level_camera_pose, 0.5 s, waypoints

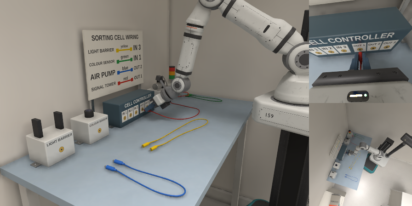R -33 358 1097, -67 63 39, 51 0 86, 11. Base. Camera 406, 0 29 96, 100 1 0
R492589524433563539551500586011 B500500500

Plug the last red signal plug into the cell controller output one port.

R487589527433563539551500586000
